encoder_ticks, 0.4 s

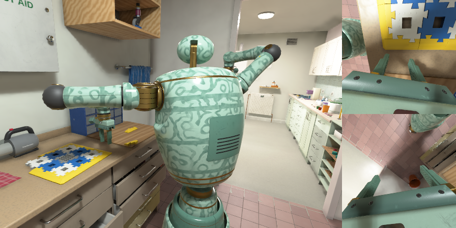R joints 35 137 -19 114 164 -99 34, 327 -467 329, 0 0 -100, 0 100 0, 110. L joints 103 75 -106 123 113 -94 12, 401 340 57, -5 -1 -100, 91 42 -5, 53. Torso joints 236. Base. Camera -564 516 445, 83 -50 -24, -51 -86 4
2449,3607,1827,3345,3909,921,2431,110,3219,2901,847,3450,3329,978,2182,53,236,0,0,2048

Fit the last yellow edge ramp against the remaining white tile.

2450,3606,1826,3345,3908,921,2431,110,3210,2704,859,3430,3367,982,2304,53,236,0,0,2048
